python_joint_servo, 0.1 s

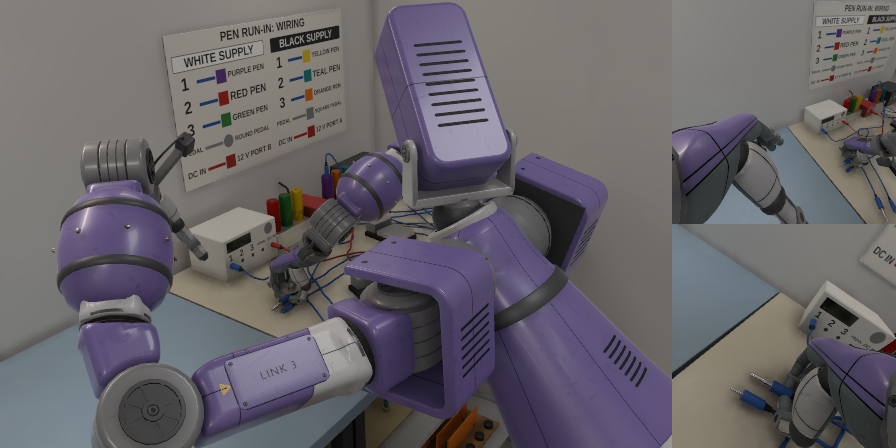R joints 140 36 -118 118 51 -62 97, 538 -72 795, 0 7 -100, 100 1 0, 0, tips 18 35 105, 19 57 107, 6 43 69, -10 40 61. L joints 121 77 -45 114 108 -81 44, 451 232 1077, -8 -49 -87, -99 17 0, 96, tips 15 12 123, 21 -106 124, 4 -106 125, -13 -107 122. Torso joints 277. Base. Camera -259 741 1456, 58 -71 -40, -79 -62 -5
right.servo_j([2.443, 0.634, -2.057, 2.062, 0.887, -1.086, 1.696])
right.gripper.move(0.000)
right.move_thumb(0.018, 0.035, 0.105)
right.move_index(0.019, 0.057, 0.107)
right.move_middle(0.006, 0.043, 0.069)
right.move_ring(-0.010, 0.040, 0.061)
left.servo_j([2.116, 1.338, -0.784, 1.992, 1.891, -1.412, 0.760])
left.gripper.move(0.096)
left.move_thumb(0.015, 0.012, 0.123)
left.move_index(0.021, -0.106, 0.124)
left.move_middle(0.004, -0.106, 0.125)
left.move_ring(-0.013, -0.107, 0.122)
torso.move(0.277)
base.move(0.000, 0.000, 0.000)

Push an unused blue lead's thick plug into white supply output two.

right.servo_j([2.442, 0.633, -2.058, 2.060, 0.885, -1.086, 1.697])
right.move_thumb(0.021, 0.055, 0.093)
right.move_index(0.023, 0.038, 0.095)
right.move_middle(0.006, 0.043, 0.067)
right.move_ring(-0.010, 0.040, 0.059)
left.servo_j([2.116, 1.337, -0.784, 1.991, 1.891, -1.413, 0.760])
